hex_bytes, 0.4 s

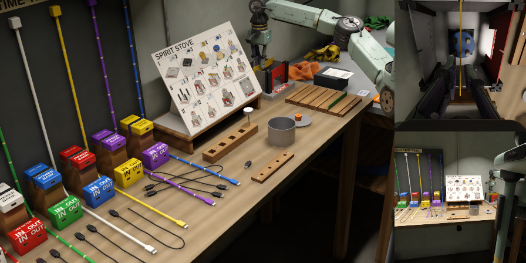R 208 715 1821, 0 100 0, 76 0 -65, 14. Base. Camera 1703, -4 49 87, 100 8 0

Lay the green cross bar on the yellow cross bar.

815860729800800800D54800800800
